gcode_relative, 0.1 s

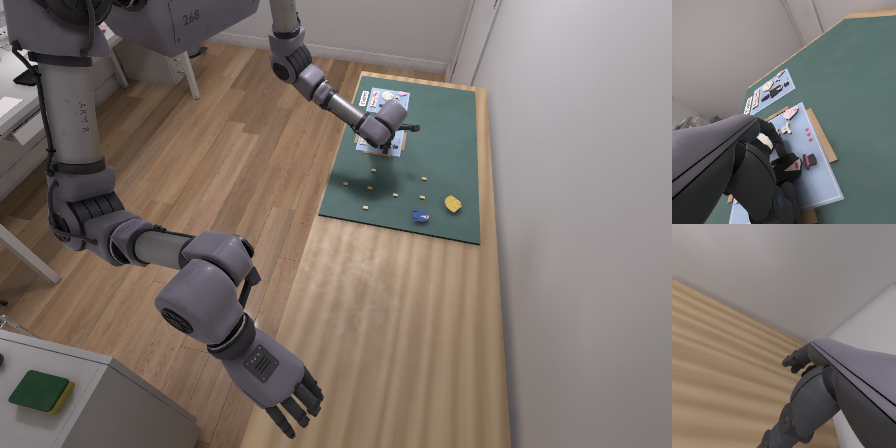R 487 -386 1039, 0 0 -100, 100 0 0, 96, tips 15 -12 123, 26 105 124, 5 106 125, -16 106 122, -40 102 103. L 262 440 828, 0 0 -100, 54 -84 0, 20, tips 15 -22 108, 23 -69 109, 5 -45 64, -12 -42 57, -28 -39 52. Base. Camera 627 -488 1654, -31 53 -79, 84 53 3

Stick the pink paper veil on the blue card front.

T2 G91 G1 X0.0 Y0.0 Z1.1 A0.0 B0.0 C0.0 S4.8
